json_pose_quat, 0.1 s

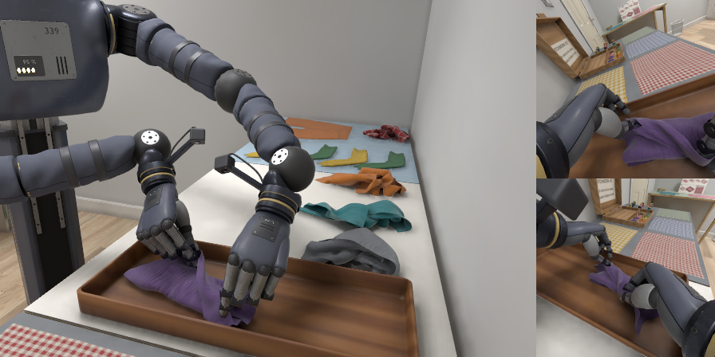R 558 82 47, 46 32 -83, 62 -79 3, 0, tips 12 44 125, 16 54 126, 6 45 63, -10 43 56, -22 42 51. L 685 55 44, -9 -32 -94, -63 75 -19, 2, tips 15 -34 124, 16 -59 125, 6 -43 74, -10 -40 66, -21 -39 59. Base. Camera 1056 -220 401, -69 64 -34, 67 74 4
{"right": {"position": [0.558, 0.082, 0.047], "rotation": [0.081, -0.902, -0.316, -0.282], "gripper": 0.000, "thumb": [0.012, 0.044, 0.125], "index": [0.016, 0.054, 0.126], "middle": [0.006, 0.045, 0.063], "ring": [-0.010, 0.043, 0.056], "little": [-0.022, 0.042, 0.051]}, "left": {"position": [0.685, 0.055, 0.044], "rotation": [0.098, 0.324, -0.931, 0.137], "gripper": 0.002, "thumb": [0.015, -0.034, 0.124], "index": [0.016, -0.059, 0.125], "middle": [0.006, -0.043, 0.074], "ring": [-0.010, -0.040, 0.066], "little": [-0.021, -0.039, 0.059]}, "base": [0.000, 0.000, 0.000]}

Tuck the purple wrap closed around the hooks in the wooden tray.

{"right": {"thumb": [0.017, 0.065, 0.117], "index": [0.020, 0.034, 0.118], "ring": [-0.011, 0.042, 0.056], "little": [-0.021, 0.041, 0.051]}, "left": {"position": [0.684, 0.055, 0.035], "rotation": [0.098, 0.325, -0.931, 0.137], "gripper": 0.004, "thumb": [0.015, -0.033, 0.125], "index": [0.016, -0.061, 0.126], "little": [-0.021, -0.039, 0.060]}}
